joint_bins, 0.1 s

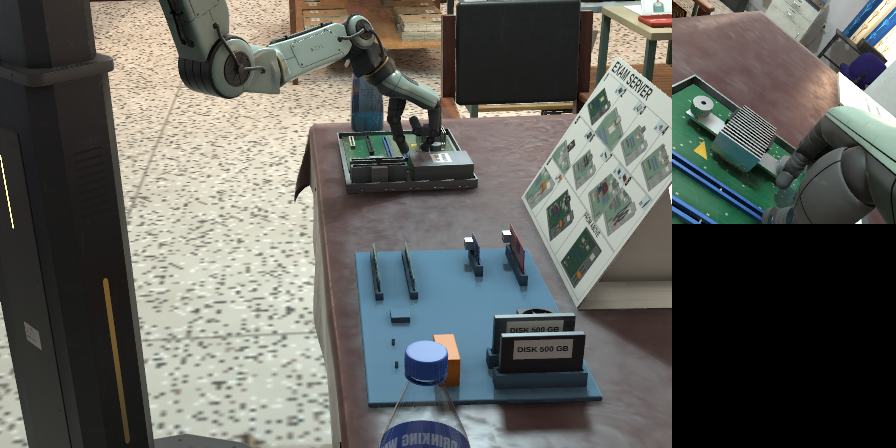R joints -5 12 82 -29 -68 51, 654 -35 818, 2 -2 -100, 75 -67 3, 12, tips 19 33 149, 21 75 149, 8 52 90, -13 49 80. Torso joints 730. Base. Camera -669 -1158 1398, 64 66 -40, 71 -70 -2

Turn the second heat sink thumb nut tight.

129 132 123 128 130 128 30 128 128 128 128 128 128 128 128 128 128 128 128 128 128 128 128
